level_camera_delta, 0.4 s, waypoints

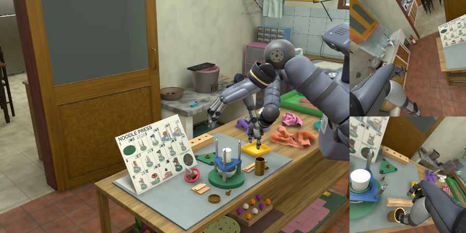R 356 800 1617, 0 100 0, -31 0 95, 35, tips 14 12 124, 15 81 125, 6 43 74, -10 41 66, -22 39 60. L 149 399 930, 0 100 0, 97 0 -26, 96, tips 15 12 123, 21 -106 124, 4 -106 125, -13 -107 122, -28 -104 102. Base. Camera 978, -1 37 93, 100 3 0

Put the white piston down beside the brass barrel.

R406411483500446500500t500500500i500500500m500500499r500500500l500500500 L500500500 B500500500
